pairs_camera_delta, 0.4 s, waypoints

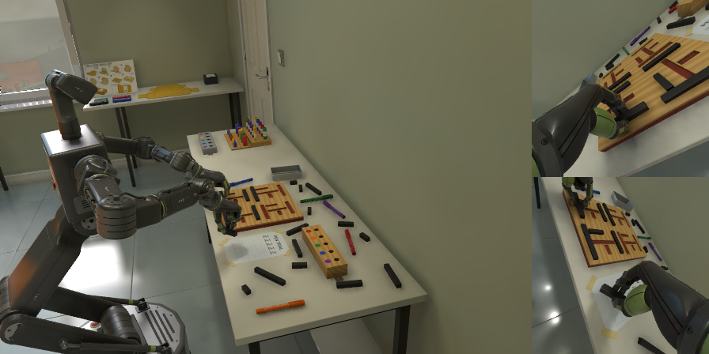R -130 171 1426, 7 90 42, 59 -38 72, 10, tips 15 33 124, 24 58 126, 6 58 126, -10 43 56, -22 42 51. L -180 81 1747, 27 86 43, -94 33 -7, 9, tips 15 -35 124, 25 -59 126, 7 -59 126, -10 -43 56, -22 -42 51. Base. Camera 832, -7 -90 -42

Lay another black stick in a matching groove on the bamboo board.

R: position x=+0 y=+0 z=+0 grip=-10 thumb thumb_x=+2 thumb_y=+17 thumb_z=-6 index index_x=-2 index_y=-10 index_z=-3 middle middle_x=+0 middle_y=-8 middle_z=-4 ring ring_x=+0 ring_y=+0 ring_z=+0 little little_x=+0 little_y=+0 little_z=+0 | L: position x=+1 y=+4 z=+4 rotation rx=-2.1 ry=-3.8 rz=+8.6 grip=-9 thumb thumb_x=+3 thumb_y=-16 thumb_z=-5 index index_x=-2 index_y=+11 index_z=-4 middle middle_x=-1 middle_y=+10 middle_z=-4 ring ring_x=+0 ring_y=+0 ring_z=+0 little little_x=+1 little_y=+1 little_z=+1 | base forward=+0 left=+0 turn_left=+0.0
